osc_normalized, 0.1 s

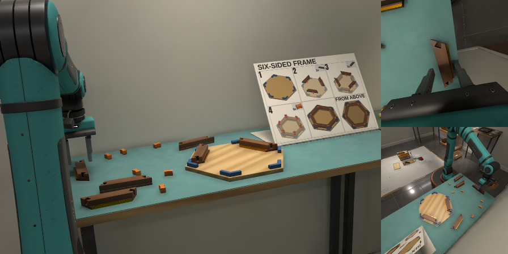R 656 51 49, 0 0 -100, -24 97 0, 50. Camera -580 -197 455, 96 -7 -26, -9 -99 -6

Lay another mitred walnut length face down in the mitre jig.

[0.000, -0.001, -0.033, 0.000, 0.000, -0.007, 0.09]
